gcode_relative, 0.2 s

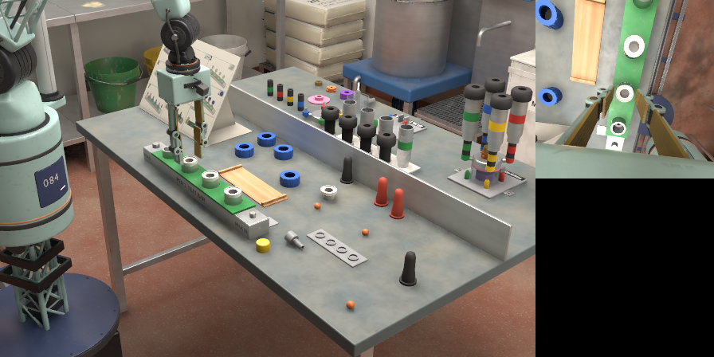R 534 115 105, 0 0 -100, -46 -89 0, 54. Base. Camera 1433 -1360 939, -36 80 -47, 91 41 0

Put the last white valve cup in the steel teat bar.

G91 G1 X24.8 Y5.7 Z11.2 A0.0 B0.0 C0.0 S61.1
